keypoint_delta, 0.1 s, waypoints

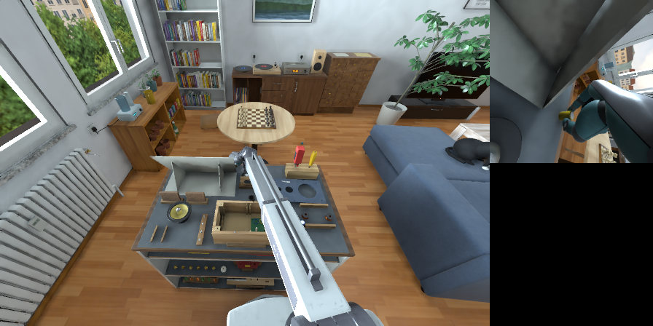R -59 835 867, 14 89 43, -96 1 28, 0, tips 15 37 121, 16 64 122, 7 34 81, -8 30 73, -17 31 64. Base. Camera 879, 0 69 73, 100 0 0

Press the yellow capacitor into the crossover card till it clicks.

R499499500506501499497501502t501512496i502488497m500499495r500499495l500499495 B500500500
